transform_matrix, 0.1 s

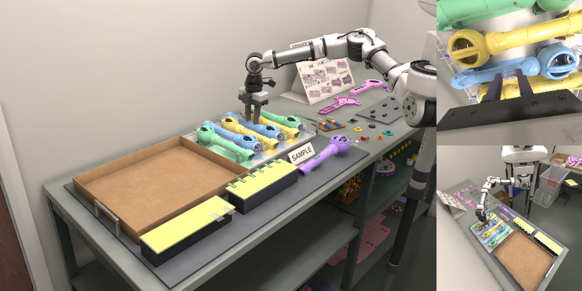R 661 -427 77, 1 -1 -100, -69 72 -1, 31. Base. Camera 780 923 663, 1 -89 -46, -100 -1 0
matrix: -0.720 -0.694 0.009 0.661 -0.694 0.720 -0.010 -0.427 0.001 -0.014 -1.000 0.077; gripper: 0.031
base: 0.000 0.000 0.000

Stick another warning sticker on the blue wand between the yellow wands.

matrix: -0.720 -0.694 0.018 0.664 -0.694 0.719 -0.019 -0.430 0.001 -0.026 -1.000 0.084
